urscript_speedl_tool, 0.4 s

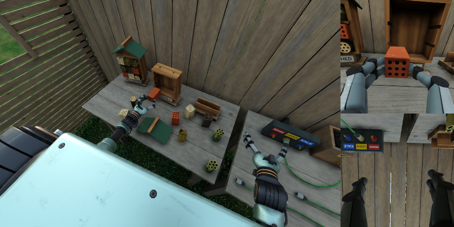R 414 544 213, 45 28 85, -89 7 45, 126, tips 0 -75 146, 12 74 147, -12 74 147. L -135 682 584, 50 6 86, 87 -1 -50, 44, tips 0 30 144, 12 -31 146, -12 -31 146. Base. Camera 784, 0 83 56, 100 0 0

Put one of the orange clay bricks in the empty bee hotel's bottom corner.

speedl(in_tool([0.000, 0.000, 0.000, 0.00, 0.00, 0.00]), a=5) # right
rq_move(0) # right
set_thumb([0.000, 0.000, 0.000]) # right
set_index([0.000, 0.000, 0.000]) # right
set_middle([0.000, 0.000, 0.000]) # right
speedl(in_tool([0.005, -0.003, 0.064, 0.00, 0.02, -0.01]), a=5) # left
rq_move(196) # left
set_thumb([0.000, 0.000, 0.000]) # left
set_index([0.000, 0.000, 0.000]) # left
set_middle([0.000, 0.000, 0.000]) # left
set_base([0.000, 0.000, 0.000])
